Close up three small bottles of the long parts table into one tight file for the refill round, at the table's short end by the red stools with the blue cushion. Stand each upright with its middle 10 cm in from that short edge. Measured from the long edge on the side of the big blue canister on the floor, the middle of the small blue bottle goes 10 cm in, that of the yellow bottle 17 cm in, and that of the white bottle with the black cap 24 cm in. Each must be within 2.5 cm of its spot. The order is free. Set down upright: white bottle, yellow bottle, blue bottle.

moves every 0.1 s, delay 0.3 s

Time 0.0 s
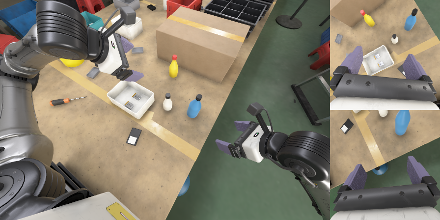C562 R553604280459579545577504564094e615604200 L476570328549575543533530410094e381573320

hold
R500498500 L500499500
R500495500e500495500 L500495500e500495500
R500490500e500489500 L500489500e500489500
R500485500e500484499 L500484500e499484500
R500480500e500481500 L500481500e500481500
R500476500e500478501 L500477500e501479501
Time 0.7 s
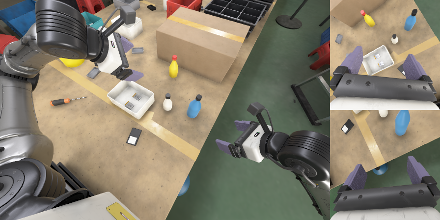C562 R553604280459579545577504564094e615604200 L476569328549575543533530410094e382573320

R500474500e500476502 L500474500e502478502
R500475500e500476501 L500475500e501477501
R500477500e500477501 L500477500e500477500
R500480500e500479500 L500480500e500479500
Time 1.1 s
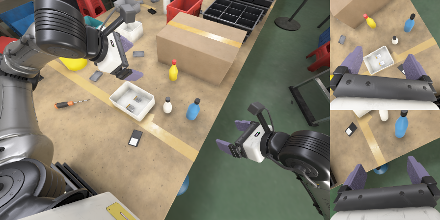C562 R553602280459579545577504564094e615604201 L476568328549575543533530410094e382573320

R500481500e500480500 L500480500e500480500
R500481500e500481500 L500480500e500480500
R500481500e500481500 L500481500e500481500
R500480500e500480500 L500480500e500480500
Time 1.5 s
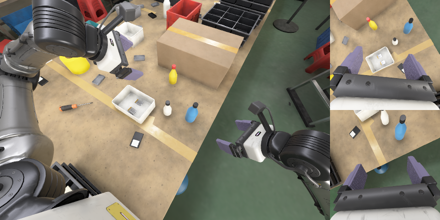C562 R553602280459579545577504564094e616605201 L476568328549575543533530410094e382574320

R500480500e500480500 L500480500e500480500
R500481500e500481499 L500481500e500480500
R500481500e500481500 L500481500e500480500
R500481500e500481500 L500481500e500481500
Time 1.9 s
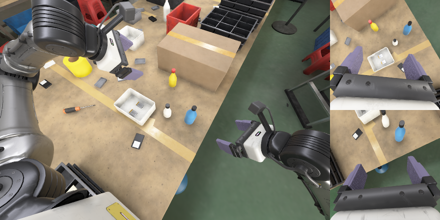C562 R553602280459579545577504564094e616603201 L476568328549575543533530410094e382573320

R500481500e500481500 L500481500e500481500
R500480500e500480500 L500480500e500481500
R500480500e500480500 L500480500e500480500
R500480500e500480500 L500481500e500480500
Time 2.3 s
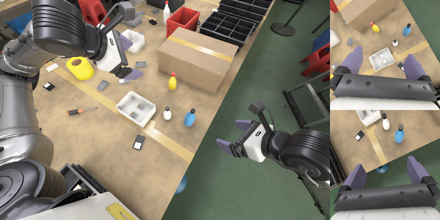C562 R553602280459579545577504564094e616603201 L476568328549575543533530410094e382573320

R500481500e500481500 L500481500e500480500
R500481500e500481500 L500481500e500481500
R500482500e500481499 L500481500e500481500
R500483500e499482498 L500483500e499481499
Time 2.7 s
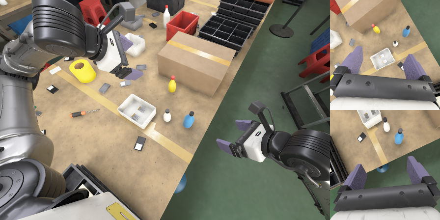C562 R553602280459579545577504564094e616603201 L476568328549575543533530410094e382572320

R500487500e499484497 L500487500e497481498
R500491500e500489498 L500491500e498487498
hold
hold
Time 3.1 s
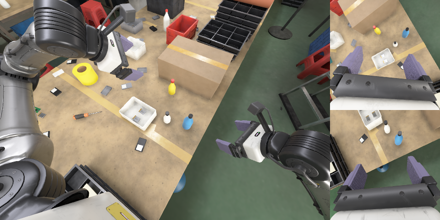C562 R553604280459579545577504564094e615604200 L476570328549575543533530410094e382573320

hold
hold
hold
B501500500
B510500499
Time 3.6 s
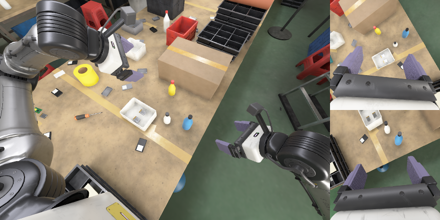C562 R554604280459579545577504564094e615604200 L476570328549575543533530410094e381573320

B524500497
B535500495
B535500495
B524500496
hold
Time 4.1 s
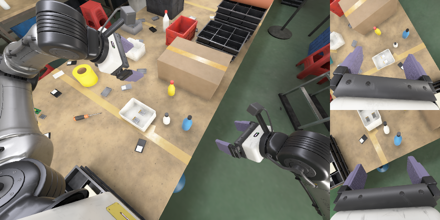C563 R553604280459579545577504563094e617604202 L476570328549575543533530410094e383573322

hold
hold
hold
hold
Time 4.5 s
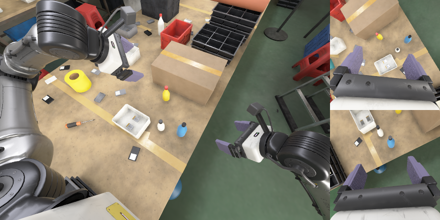C562 R554604280459579545577504564094e615604200 L476570329549575543533530410094e381573319

hold
R493503505500500500470 L504505508499498500470
R487506510499501499500 L508511517498496500500
R481510515 L511517524496494500500
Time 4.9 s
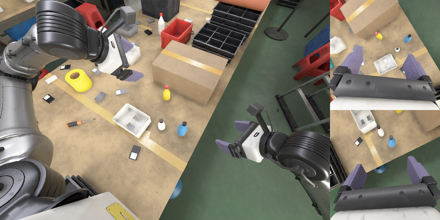C562 R554604280459579545577504564094e615604200 L476570328549575543533530410094e381573320

R478513517499502499500 L513522527495492499500
R474518520499502499500 L514530530495490499500
R472522521498502498500 L515535532495488499500
R472526521498502498500 L514539531494487499500
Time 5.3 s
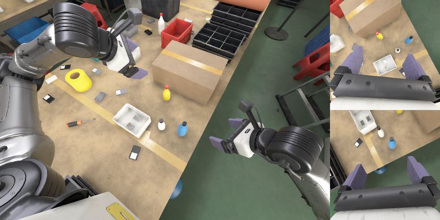C562 R547607285460580545578504563088e611607209 L479575336546577543539526412083e386577322

R473527521498503498500 L513542529494487499500
R473529521498503498500 L513544528494486499500
R473531520498503498500 L512543527495485499500
R474532519498503498500 L512544526495485499500
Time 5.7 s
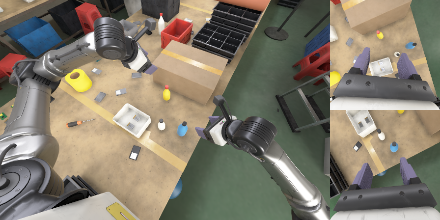C562 R535617294463582544580504560064e602613220 L486591350540581544555518418064e392585324

R475533518498503498500 L511545525495485499500
R476533519499503498500 L511546524495484498500
R477534518499503498500 L510545523496484498500
R477535517498503498500 L510546523497484499500
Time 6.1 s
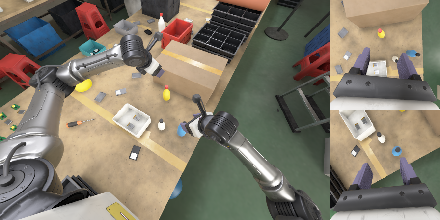C562 R524631303468585542583503556064e591619229 L491610362531584544571510431064e400594326

R477535517498503498500 L510547522497485499500
R478535517499503498500 L510546522497485499500
R479536517499503498500 L509547521497485499500
R480536516498503499500 L510547521498486498500
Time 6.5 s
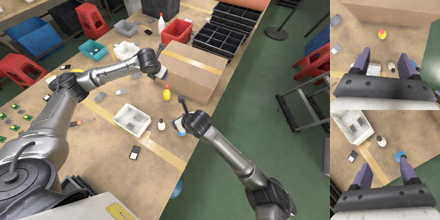C562 R513646311473587541585502552064e580624235 L496631372522587545586505449064e410603326

R480535515498502499500 L509547521499487499500
R482532514499502498500 L508543519499488499500
R484529513 L508539517499490499500
R487524510500501499500 L507532513500493499500
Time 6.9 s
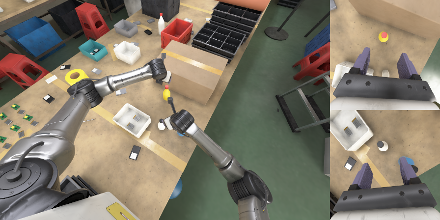C562 R504662318476589540587501549064e567629240 L500651381514588545595501468064e421611324

R490519508500501500500 L506524510
R495510504 L503513506
R499503501 L501504502500499500500
hold
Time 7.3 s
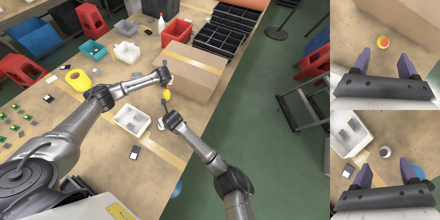C562 R497674323479590539588500547064e558631242 L503667388509589545598500480064e431616323

hold
R498508503 L500508504
R496517507 L500517508
R494523509 L501523510
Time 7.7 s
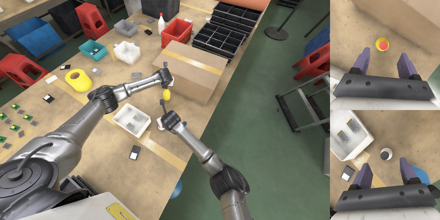C562 R497675324479589539588500547064e558631242 L503669389508589545598500481064e432617323

R493526509 L502525511
R494525508 L501524510
R495521507 L501521509
R496516506 L501517507
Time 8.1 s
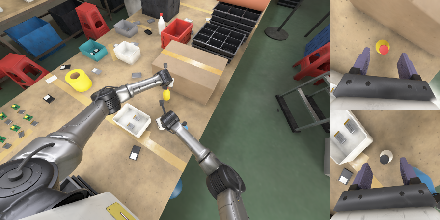C562 R495683327479589539588501547064e551632243 L504677392508589545598500482064e439618321

R498512505 L501512506
R499506503 L500507503
R500502501
L500500500
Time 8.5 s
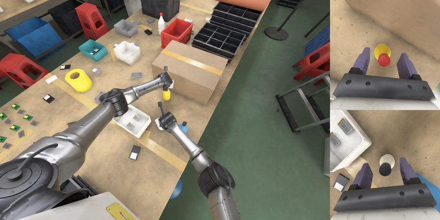C562 R493691330479589539588501547064e546632245 L504685395508589545598500481064e444619320

hold
R500500500500500500460 L500499500500500500460
R500500500500500500460 L501500500500500500460
R500500500500500500460 L500500500500500500460
R500500500500500500460
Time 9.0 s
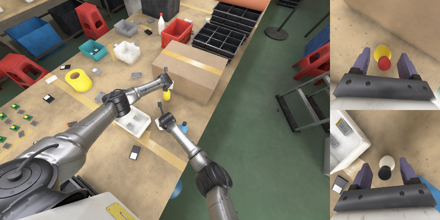C562 R493693331479589539588500547064e544632245 L504687396508589545598500481064e446620320

R500500500500500500460 L499500500500500500460
R499500500500500500460 L500500500500500500460
L501500500500500500464
R500500500
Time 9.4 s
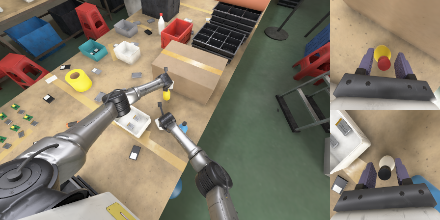C562 R493693331479589539588500547036e544632245 L504687396508589545598500481041e446620320

L500500500
hold
R500498500 L500499500
R500490500 L500494500
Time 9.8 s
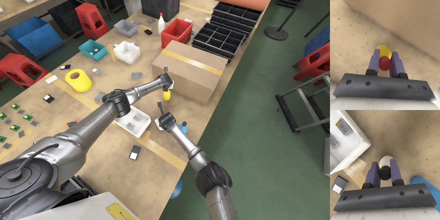C562 R493693331479589539588500547025e544632245 L504687396508589545598500481025e446620320

R500480500 L500488500
R500470501 L500483501
R500462501 L500479501
R500454501500502500500 L500476500500501500500
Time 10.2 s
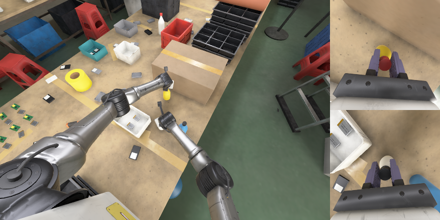C562 R493689330479589539588500547025e546631245 L504684396508589545598500481024e445619320

R501449501499504500500 L500474500
R501448501499505499500 L501471499500502500500
R500447501499506499500 L502469498500503500500
R501447500499507500500e504485510 L503468495500504500500
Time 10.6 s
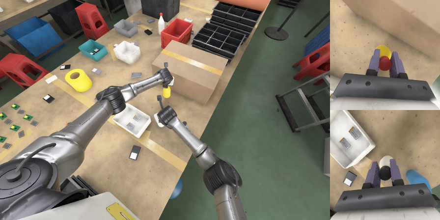C562 R493670331480590540590501544025e552626248 L504674396509589546598500481024e440616323

R504448499499507500500 L506469491499504500500
R516455494500508500500 L509471486499504500500
R529464488500508500500 L511473483500504500500
R541480482499508500500 L512476480500504500500
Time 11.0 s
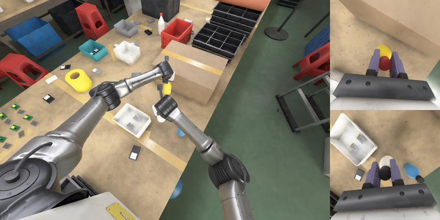C562 R494647330485590540594500535025e555620252 L506660394511589545597500475024e435612325

R547492480499509500500 L514478478499504500500
R550499479499509500500 L515482475499505500500
R550501479499509500500e534509473 L516485473500505500500
R550502479500509499500e532508471 L516487473500504500500
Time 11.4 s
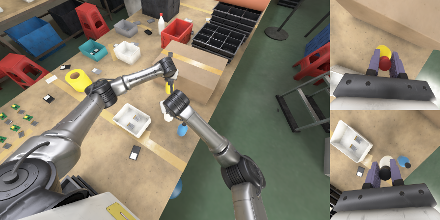C562 R510637323490590542597501523025e569618247 L511649385514589544595500469024e432610326

R550501478500508499500 L516487473500504500500
R550500479500508500500 L517486473500505500500
R550501479500509500500 L517487472500505500500
R549501479500509500500 L517487472500504500500
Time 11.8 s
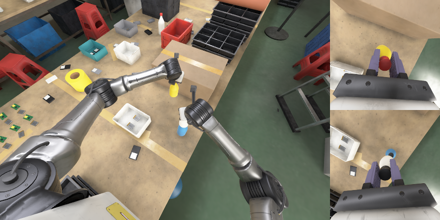C562 R531637314496590543599500510025e583621235 L518643373517589543593500463024e433609326

R549501479500508500500 L516487473500504500500
R549500479501507500500 L515487475500504500500
R548500479501507500500 L514488477500503500500
R545500480500507500500 L512490479499503500500
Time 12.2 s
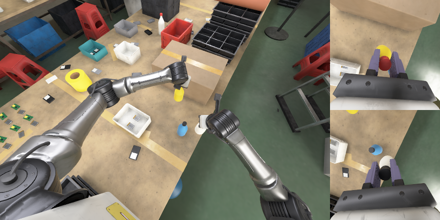C562 R553637305501590543600500497025e596621221 L525637361520589542590500457024e436609326

R541499482500506500500 L511491482
R533499486501504500500 L509492485500502500500
R525500489501503499500 L508493487
R514500494500502499500 L504496493500501500500
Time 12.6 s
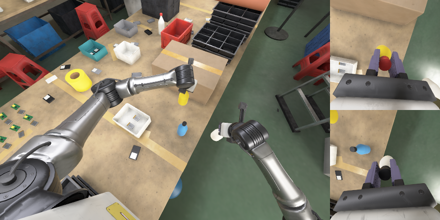C562 R572637296505590544599501487025e605619206 L530632352522589541588500453024e440609327

hold
L500500501
hold
hold
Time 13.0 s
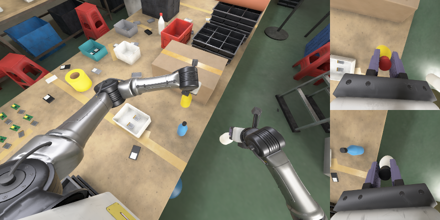C562 R579637293507589544599500485025e608618200 L532631348522589540587500451024e442609326

hold
B498500497
B496500491
L500500499 B493500483
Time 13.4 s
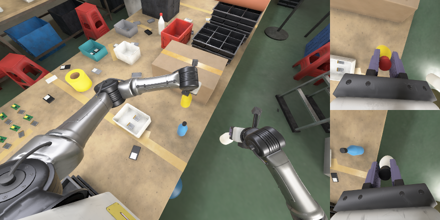C562 R579637293507589544599500485025e608618201 L532631348522589540587500451024e442609326

B491500476
B488500470
B485499464
B481498457
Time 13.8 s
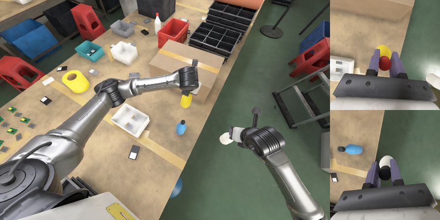C562 R579637293507589544599500485025e608618201 L532631348522589540587500451024e442609326

B478498451
B476497446
B473494441
B470492436
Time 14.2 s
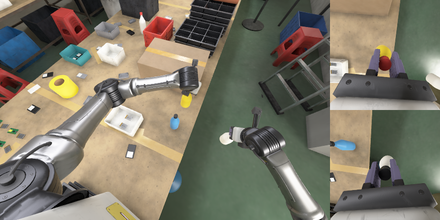C562 R579637293507589544599500485025e608618201 L532631348522589540587500451024e442609326

B467491432
B465489428
B464485425
B463482422
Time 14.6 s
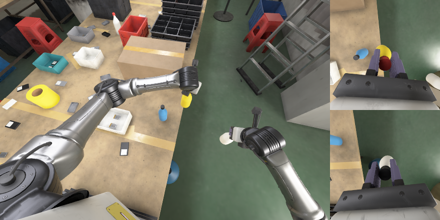C562 R580637293507589544599500485025e608618200 L532631348522589540587500451024e442609326

B462480419
B462477417
B463473417
B464470416
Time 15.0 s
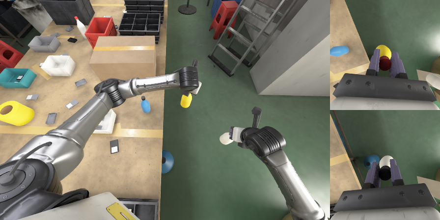C562 R579637293507589544599500485025e608618200 L532631348522589540587500451024e442609326

B466469416
B468467416
B471465417
B474464418
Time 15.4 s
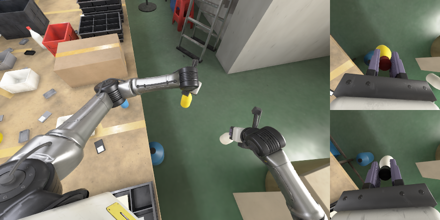C562 R579637293507589544599500485025e608618201 L532631348522589540587500451024e442609326

B478465421
B481466424
B484467427
B487468431
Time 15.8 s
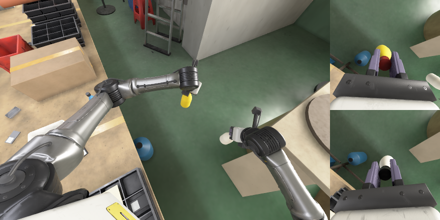C562 R580637293507589544599500485025e608618201 L532631348522589540587500451024e442609327

B490470435
B492472439
B494475444
B496478450
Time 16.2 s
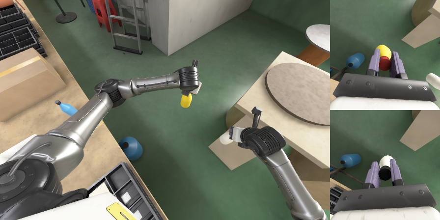C562 R579637293507589544599500485025e608618201 L532631348522589540587500451024e442609327

B497482456
B498484462
B499487468
B499490475
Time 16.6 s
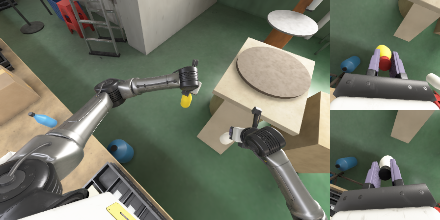C562 R579637293507589544599500485025e608618201 L532631348522589540587500451024e442609326

B500493481
B500495488
hold
B500498496
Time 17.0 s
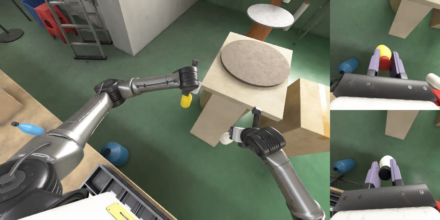C562 R579637293507589544599500485025e608618201 L532631348522589540587500451024e443609327

B501497492
B500495485
B500492478
B501489471
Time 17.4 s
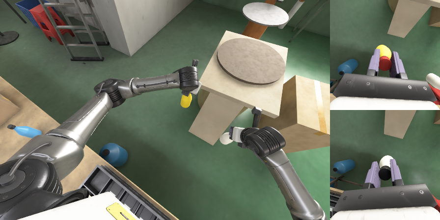C562 R579637293507589544599500485025e608618201 L532631348522589540587500451024e443609326

B501486465
B501483459
B502481453
B503478447
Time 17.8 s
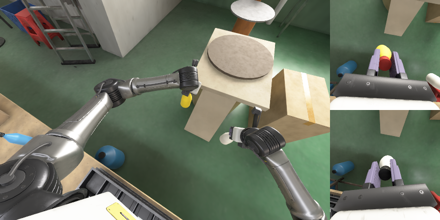C562 R579637293507589544599500485025e608618200 L532631348522589541587500451024e443609326

B504476443
B506473438
B508470433
B511467430
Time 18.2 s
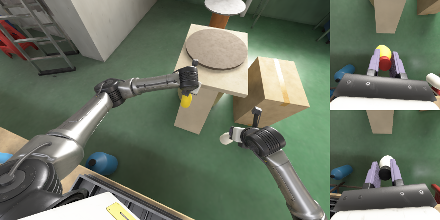C562 R579637293507589544599500485025e608618200 L532631348522589540587500451024e443609326

B513466427
B516464423
B519463420
B522463419
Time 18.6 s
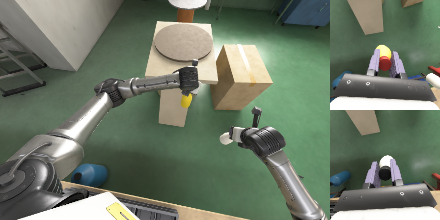C562 R579637293507589544599500485025e608618200 L532631348522589540587500451024e443609326

B525463417
B528464416
B531465415
B533467416
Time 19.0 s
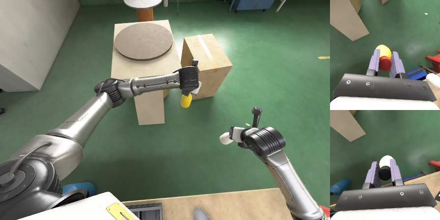C562 R579637293507589544599500485025e608618200 L532631348522589540587500451024e443609326

B535470416
B536473417
B536475419
B536478422
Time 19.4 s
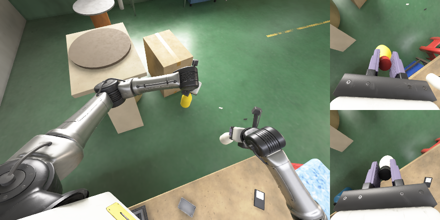C562 R579637293507589544599500485025e608618201 L532631348522589540587500451024e443609326

B536482425
B535486428
B533488431
B531490435
